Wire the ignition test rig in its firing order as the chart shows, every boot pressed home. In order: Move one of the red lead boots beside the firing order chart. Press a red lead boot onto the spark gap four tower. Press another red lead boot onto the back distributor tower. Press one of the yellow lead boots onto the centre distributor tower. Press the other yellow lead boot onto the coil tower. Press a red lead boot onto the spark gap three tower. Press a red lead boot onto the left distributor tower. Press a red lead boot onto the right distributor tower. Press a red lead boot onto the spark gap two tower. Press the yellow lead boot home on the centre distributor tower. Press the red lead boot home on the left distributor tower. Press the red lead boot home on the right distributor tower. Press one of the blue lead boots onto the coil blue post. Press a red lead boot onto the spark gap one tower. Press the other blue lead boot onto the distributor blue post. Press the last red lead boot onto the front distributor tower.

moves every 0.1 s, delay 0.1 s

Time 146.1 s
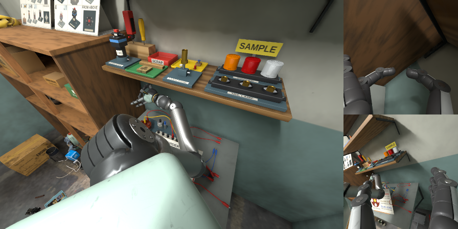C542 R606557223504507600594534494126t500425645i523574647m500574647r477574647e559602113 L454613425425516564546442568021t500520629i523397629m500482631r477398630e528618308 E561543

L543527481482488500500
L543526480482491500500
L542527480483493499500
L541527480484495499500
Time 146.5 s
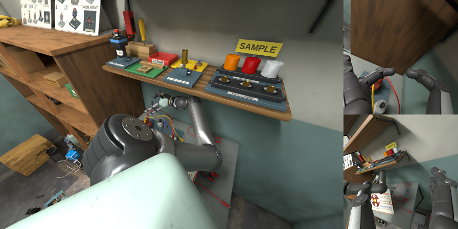C542 R606557223504507600594534494126t500425645i523574647m500574647r477574647e559602113 L473625416416530546534463586021t500520629i523397629m500482631r477398630e539607308 E561543

L540527480485497498500
L540528480485498496500
L539527481486499494500
L538529482487500493500
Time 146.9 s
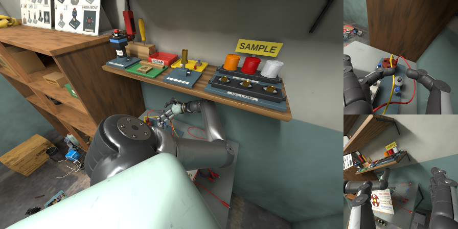C542 R606557223504507600594534494126t500425645i523574647m500574647r477574647e559603114 L491638407416542535529482594021t500520629i523397629m500482631r477398630e545599308 E561543

L536531482488501491500e513478501
L535533482488501488500
L534535482489501486500
L530538483489501485500
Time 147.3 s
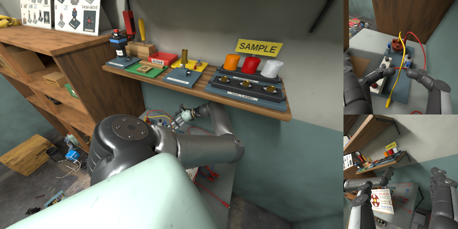C542 R605557223504507600594534494126t500425645i523574647m500574647r477574647e559603114 L507652399424559527529494595021t500520629i523397629m500482631r477398630e550591309 E561543

L526540485489501484500e504485509
L521540487489501484500e502487512
L516536491491500485500
L509532494492500486500
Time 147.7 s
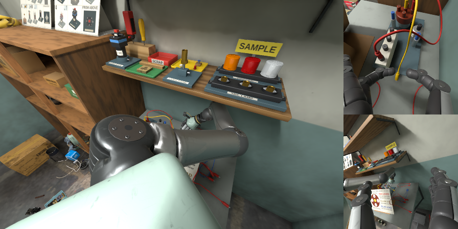C542 R605557223504507600594534494126t500425645i523574647m500574647r477574647e559603114 L519670393439578517530503595021t500520629i523397629m500482631r477398630e550587313 E561543

L505528496493500488500
L502526497494500490500
L500524498495500491500
L500523499495500491500
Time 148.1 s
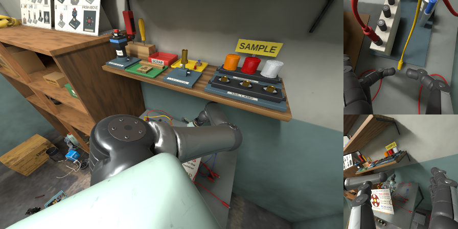C542 R605557223504507600594534494126t500425645i523574647m500574647r477574647e559603113 L522682391453588509531507595021t500520629i523397629m500482631r477398630e547589318 E561543

L500521499495500491500
L500519498496500492500
L500515498497500494500
L500509499498500496500
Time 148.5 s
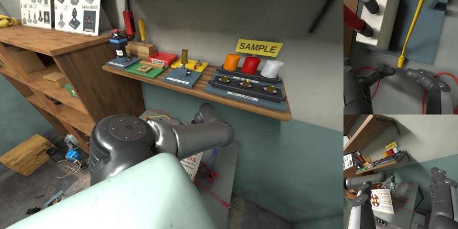C542 R605557223504507600594534494126t500425645i523574647m500574647r477574647e559603113 L523691390463593503532510594021t500520629i523397629m500482631r477398630e544591323 E561543

hold
L499501500
L499500500500500499500
hold
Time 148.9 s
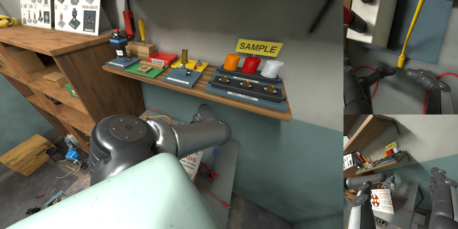C542 R605557223504507600594534494126t500425645i523574647m500574647r477574647e559603113 L523693390466594502532510594021t500520629i523397629m500482631r477398630e543591324 E561543

hold
hold
hold
L498499499
L498498499
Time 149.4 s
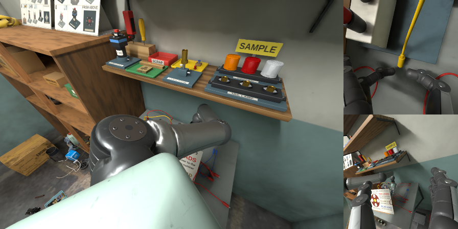C542 R605557223504507600594534494126t500425645i523574647m500574647r477574647e559603113 L523693390466594501532510594021t500520629i523397629m500482631r477398630e543591324 E561543

hold
hold
hold
L496506500499502502500
L493513501498504504500
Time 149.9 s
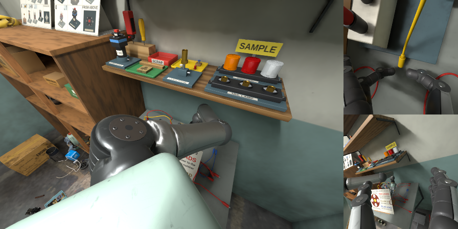C542 R605557223504507600594534494126t500425645i523574647m500574647r477574647e559603114 L523693390465594501533511594021t500520629i523397629m500482631r477398630e542591324 E561543

L491515502498504503500
L492513502499502502500
L493511500
L495507499
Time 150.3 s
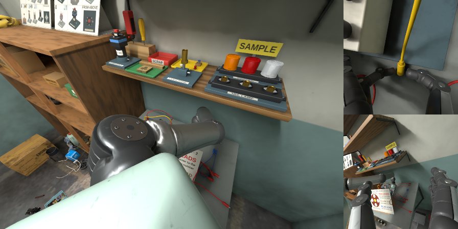C542 R606557223504507600594534494126t500425645i523574647m500574647r477574647e559603113 L520700390461592501536514592021t500520629i523397629m500482631r477398630e538595327 E561543

L498503499
L499501500
hold
hold
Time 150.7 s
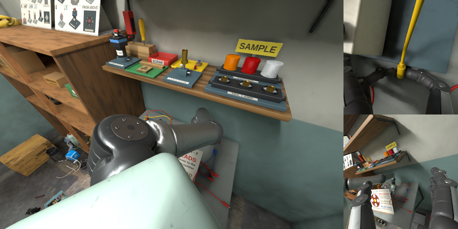C542 R606557223504507600594534494126t500425645i523574647m500574647r477574647e559603114 L519700390462592501536514592020t500520629i523397629m500482631r477398630e538595328 E561543

Lt500499500m500502499
Lt500496500m500506499
Lm500505500
Lt500496500m500505500
Lt500497500m500505500
Lt500499499i500501501m500505497r500499499
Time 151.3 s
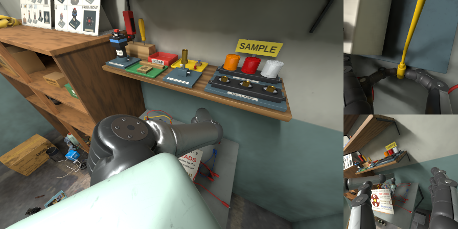C542 R606557223504507600594534494126t500425645i523574647m500574647r477574647e559602113 L519701390462592501536514592012t500516629i523397629m500486631r477398630e538595327 E561543

Lt500493495i500505504m500514491r500502501
Lt500487491i500506505m500522483r500505504
Li500506505r500507506
Lt500489495i500506505m500517491r500507505
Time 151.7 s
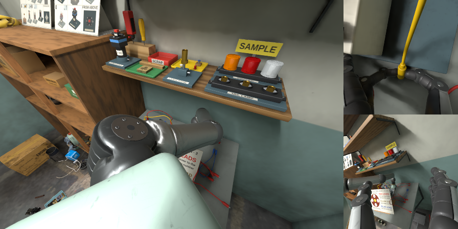C542 R606557223504507600594534494126t500425645i523574647m500574647r477574647e559603113 L519701390462592501536514592008t500515627i523402633m500489629r477404635e538595327 E561543

Lt500493497i500506505m500511495r500506504
Lt500494498i500507505
Lt500493497i500507504m500512494r500506504
Li500505504r500506503
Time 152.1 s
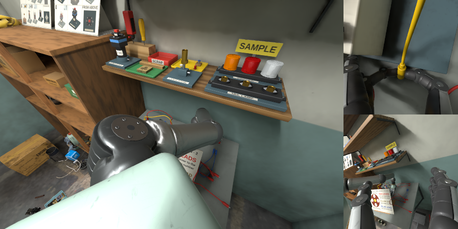C542 R606557223504507600594534494126t500425645i523574647m500574647r477574647e559602113 L519701390462592501536514592009t500515628i523409638m500488630r477410639e538595328 E561543

Lt500491496i500506503m500515492r500505503
L500497500t500489494i500507504m500518489
L501495500t500488493i500504502m500520487r500506503
L503492499i500505503m500519488
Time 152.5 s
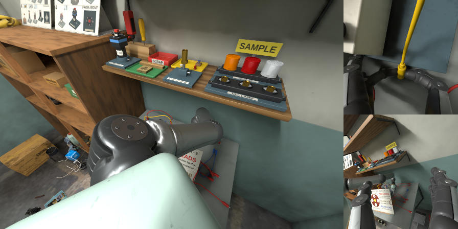C542 R606557223504507600594534494126t500425645i523574647m500574647r477574647e559603113 L520700390462592501536514592008t500515628i523416643m500489630r477415642e538595327 E561543

L504489499t500492496i500505502m500514492r500504502
L506487499t500493497i500504502m500512494r500504502
L505486499r500504502
L502491499i500502501
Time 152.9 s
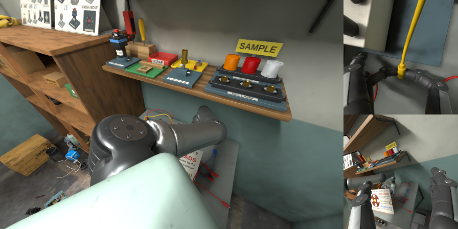C542 R605557223504507600594534494126t500425645i523574647m500574647r477574647e559602113 L522695390462592501536514592009t500515628i523421645m500489630r477420644e541592326 E561543

hold
hold
hold
L501493501502501502500
L503485502505501505500
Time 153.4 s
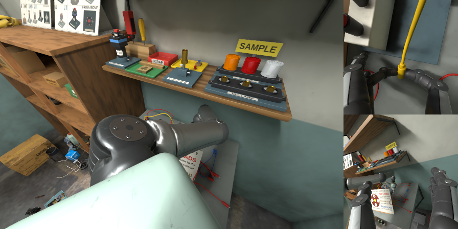C542 R606557223504507600594534494126t500425645i523574647m500574647r477574647e559602113 L523693390460592502536513592009t500515628i523422645m500489630r477422645e542592324 E561543

L505473502509501509500
L505464503512501514500
L507458504513501518500t500492496m500514492
L508456505512502521500t500490494m500517489
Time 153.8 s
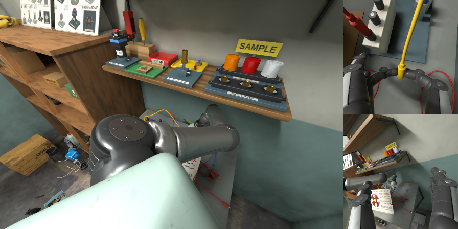C542 R605557223504507600594534494126t500425645i523574647m500574647r477574647e559603114 L525679392444581517536505593009t500515628i523422645m500489630r477422645e548589315 E561543

L507455507511505521500t500488493m500519487
L504455511510507521500t500487492m500521485
L498458516508507518500t500485491m500523484
L492460521507507515500t500484490m500525481
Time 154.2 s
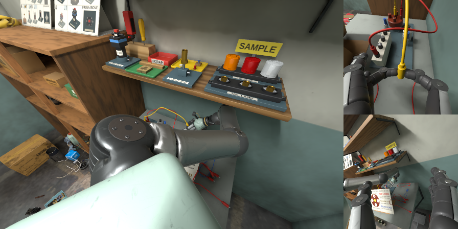C542 R605557223504507600594534494126t500425645i523574647m500574647r477574647e559603114 L527659397426559533543503590008t500515628i523422645m500489630r477422645e551588310 E561543

L484464525507506512500m500525482
L477469526506504509500r500501500
L469476527504501506500t500486492m500523484
L464483527503500503500t500490494i500502500m500519488r500502501
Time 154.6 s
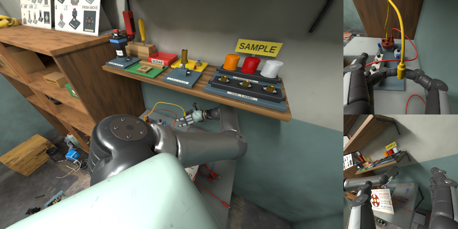C542 R605557223504507600594534494126t500425645i523574647m500574647r477574647e559603114 L518645408421545541547502588008t500514628i523422645m500489630r477423645e549591311 E561543

L457491527501499501500t500493497i500503501m500514493r500503501
L455497525500499499500t500494497m500513493r500502501
L454502523499499498500i500499500r500501500
L455507520499499498500t500493496r500499499
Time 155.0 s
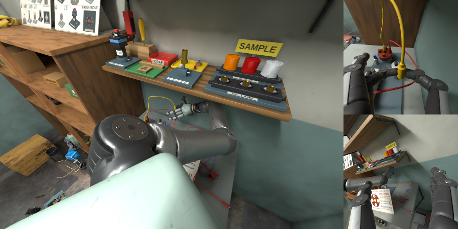C542 R605557223504507600594534494126t500425645i523574647m500574647r477574647e559603113 L500644419420545540546502589009t500515628i523424646m500489630r477425646e544595317 E561543

L454514517500499500500
L457520514501499502500
L461525511502498504500
L468528507503497506500
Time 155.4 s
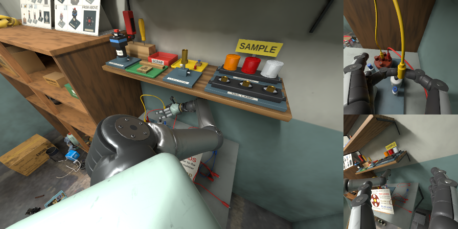C542 R606557223504507600594534494126t500425645i523574647m500574647r477574647e559602113 L482652425418543538543502590009t500515628i523423646m500489630r477424645e535601325 E561543

L478530503504497507500
L487530500504497506500
L493526499503499504500
L496521498502500503500
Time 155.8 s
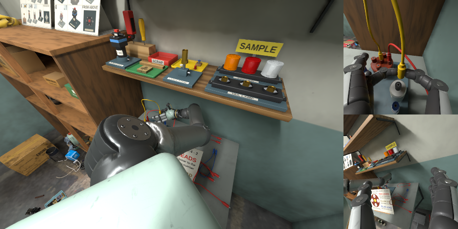C542 R606557223504507600594534494126t500425645i523574647m500574647r477574647e559602113 L475664426413533537540501592009t500515628i523423646m500489630r477424645e527604332 E561543

L498515497501501502500
L499509498501501501500
L499504499
hold
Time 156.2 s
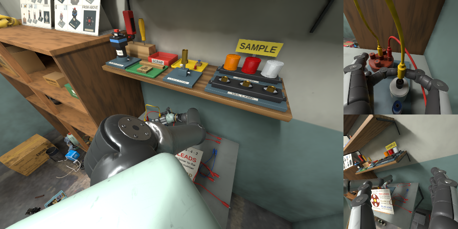C542 R606557223504507600594534494126t500425645i523574647m500574647r477574647e559602113 L475669426413531538540501592009t500515628i523423646m500489630r477424645e524605334 E561543

hold
hold
hold
hold
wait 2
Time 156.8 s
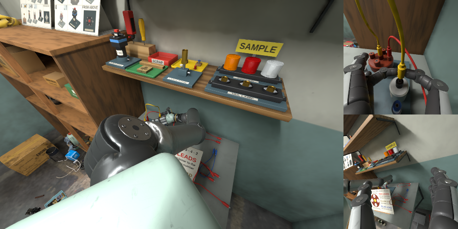C542 R606557223504507600594534494126t500425645i523574647m500574647r477574647e559602113 L475669426413531538540500591009t500515628i523423646m500489630r477424645e524605334 E561543

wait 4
L499504499500499501500
L499509498
L499508499500500500500
L498505499
L498503500
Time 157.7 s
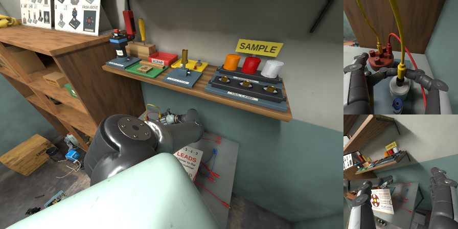C542 R606557223504507600594534494126t500425645i523574647m500574647r477574647e559602113 L475672426412530538540501592009t500515628i523423646m500489630r477424645e522605336 E561543

L498503500
L499503499
L500503499t500491496i500499499m500515492r500499500
L499504499t500489495m500517490
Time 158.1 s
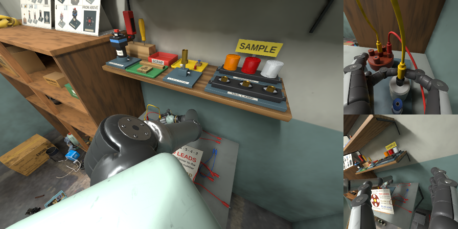C542 R606557223504507600594534494126t500425645i523574647m500574647r477574647e559603114 L475673426412530538540501592009t500515628i523423646m500489630r477424645e521604338 E561543

L499505500t500488493m500519487r500499500
Lt500486492m500522485
Lt500485491m500524483
Lt500484490m500526481
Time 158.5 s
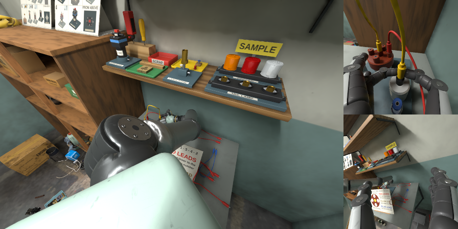C542 R606557223504507600594534494126t500425645i523574647m500574647r477574647e559603114 L475674426412530538540501592008t500514628i523422645m500489630r477422645e520604339 E561543

hold
hold
L499504499499500498500
L499505499498500497500
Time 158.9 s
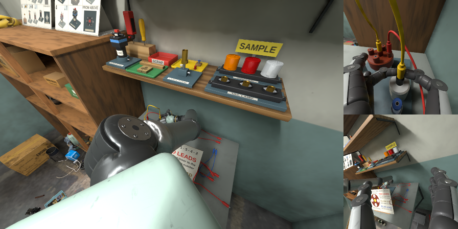C542 R606557223504507600594534494126t500425645i523574647m500574647r477574647e559602114 L475674426412530538540500592008t500514628i523422645m500489630r477422645e520604339 E561543

L500508499
L500511499498500498500
L499514498
L499514499
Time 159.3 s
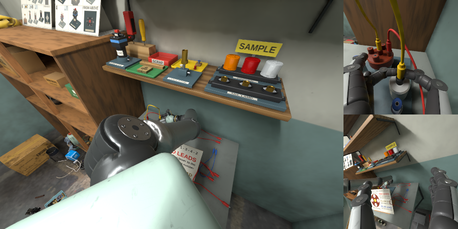C542 R606557223504507600594534494126t500425645i523574647m500574647r477574647e559602114 L475675427413533537539501592008t500514627i523422645m500488630r477422645e519604341 E561543

hold
L500512498
hold
hold
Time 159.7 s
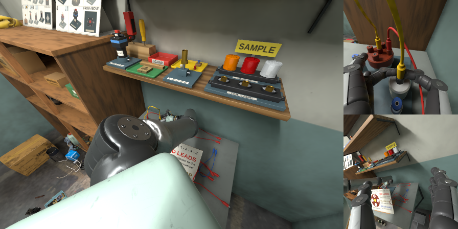C542 R606558224504507600594534494126t500425645i523574647m500574647r477574647e559602115 L475676428413533537539500592007t500513627i523422645m500488630r477422645e518603342 E561543

hold
L500507498499501500500
L500503498500501501500
L500501498
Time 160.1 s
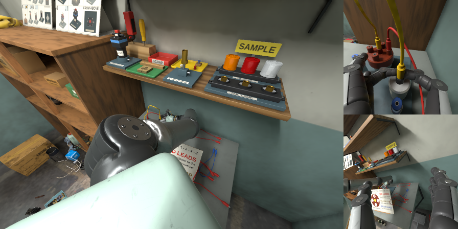C542 R606557224504507600594534494126t500425645i523574647m500574647r477574647e559602114 L475675427413533537540501592007t500513627i523422645m500488630r477422645e519604340 E561543

L500501498
hold
hold
L500499498
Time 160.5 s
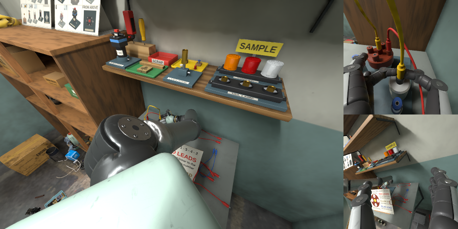C542 R606557223504507600594534494126t500425645i523574647m500574647r477574647e559602113 L475675426413532537540501592007t500514627i523422645m500488630r477422645e520604338 E561543

L500497498
hold
hold
hold
